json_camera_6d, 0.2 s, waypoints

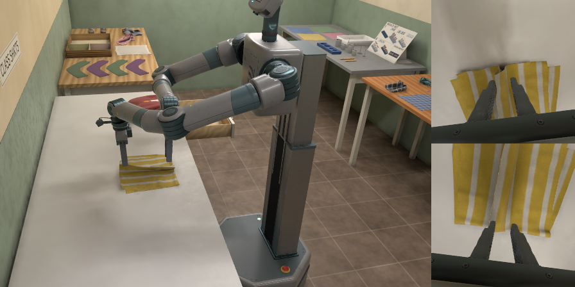R -216 61 1832, -7 88 47, -24 -48 84, 33. L -405 77 1787, 0 87 50, -24 -48 84, 34. Base. Camera 1805, 4 -87 -49
{"right": {"position": [-0.216, 0.061, 1.832], "rotation": [-0.967, 0.054, -0.249, -0.244, -0.477, 0.844], "gripper": 0.033}, "left": {"position": [-0.405, 0.077, 1.787], "rotation": [-0.971, 0.115, -0.211, -0.240, -0.482, 0.843], "gripper": 0.034}, "base": [0.000, 0.000, 0.000]}

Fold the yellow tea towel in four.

{"right": {"position": [-0.215, 0.020, 1.816], "rotation": [-0.940, 0.095, -0.327, -0.332, -0.475, 0.815], "gripper": 0.033}, "left": {"position": [-0.388, 0.042, 1.762], "rotation": [-0.944, 0.150, -0.293, -0.329, -0.474, 0.817], "gripper": 0.034}, "base": [0.000, 0.000, -0.001]}
